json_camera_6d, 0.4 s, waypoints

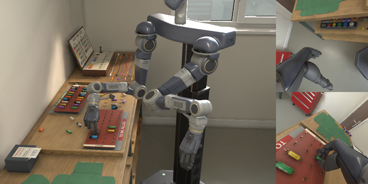R -229 213 1619, 1 94 35, -4 35 -93, 7, tips 15 36 124, 23 59 126, 6 58 125, -10 41 59, -22 40 54. L 233 276 1307, 33 69 65, 68 -65 34, 96, tips 15 12 123, 21 -106 124, 4 -106 125, -13 -107 122, -28 -104 102. Base. Camera 965, -1 -90 -44
{"right": {"position": [-0.229, 0.213, 1.619], "rotation": [0.999, 0.008, -0.036, -0.037, 0.353, -0.935], "gripper": 0.007, "thumb": [0.015, 0.036, 0.124], "index": [0.023, 0.059, 0.126], "middle": [0.006, 0.058, 0.125], "ring": [-0.010, 0.041, 0.059], "little": [-0.022, 0.040, 0.054]}, "left": {"position": [0.233, 0.276, 1.307], "rotation": [-0.649, -0.331, 0.685, 0.685, -0.647, 0.336], "gripper": 0.096, "thumb": [0.015, 0.012, 0.123], "index": [0.021, -0.106, 0.124], "middle": [0.004, -0.106, 0.125], "ring": [-0.013, -0.107, 0.122], "little": [-0.028, -0.104, 0.102]}, "base": [0.000, 0.000, 0.000]}

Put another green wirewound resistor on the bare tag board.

{"right": {"position": [-0.229, 0.217, 1.621], "rotation": [0.999, 0.008, -0.037, -0.038, 0.353, -0.935], "gripper": 0.000, "thumb": [0.015, 0.040, 0.123], "index": [0.023, 0.056, 0.125], "middle": [0.006, 0.055, 0.124], "ring": [-0.011, 0.042, 0.059], "little": [-0.021, 0.040, 0.055]}, "left": {"position": [0.233, 0.276, 1.307], "rotation": [-0.649, -0.331, 0.685, 0.685, -0.647, 0.336], "gripper": 0.096, "thumb": [0.015, 0.012, 0.123], "index": [0.021, -0.106, 0.124], "middle": [0.004, -0.106, 0.125], "ring": [-0.013, -0.107, 0.122], "little": [-0.028, -0.104, 0.102]}, "base": [0.000, 0.000, 0.000]}
